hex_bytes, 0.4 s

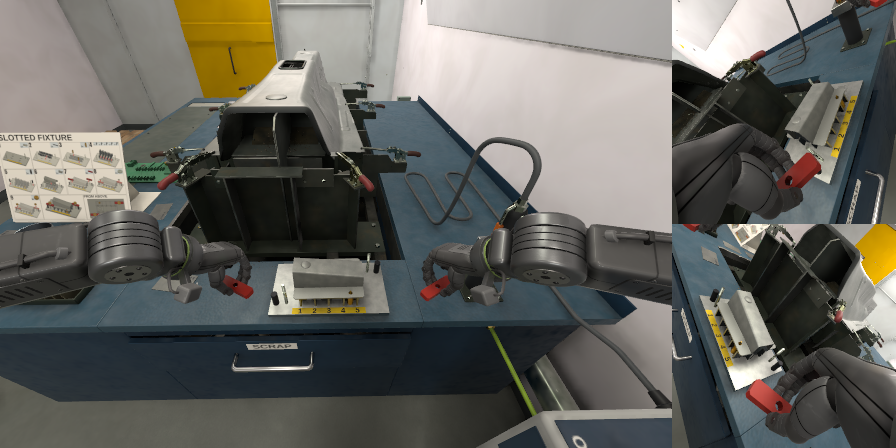R 188 391 286, 0 100 0, -50 0 87, 15, tips 12 25 104, 19 52 105, 6 53 105, -8 36 47, -18 36 43. L -188 391 288, 0 100 0, -50 0 -86, 15, tips 13 -25 104, 20 -53 105, 6 -52 105, -9 -36 47, -18 -35 42. Base. Head 0 40. Camera 1329, 0 65 76, 100 0 0

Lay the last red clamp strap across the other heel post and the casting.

800800800800800800FF580080080080080080080080080080080080080080080086163290381E80458CFEF800800800800800800800800800800800800800800800800800800800800
